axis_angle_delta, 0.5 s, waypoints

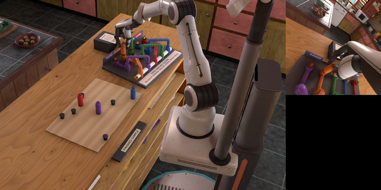R 548 -544 120, 1 -1 -100, 87 -50 1, 0, tips 5 52 176, 38 82 178, 9 63 99, -14 58 88, -31 58 79. Base. Camera 84 1125 1234, 15 -74 -65, -97 -23 5

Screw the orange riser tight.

position: 0.0 0.0 -0.1; gripper: 0.1; thumb: 1.6 0.2 -0.2; index: -1.1 -0.3 -0.3; middle: 0.0 0.0 -0.1; ring: 0.0 0.0 -0.1; little: 0.0 0.0 0.0
base: 0.0 0.0 0.0
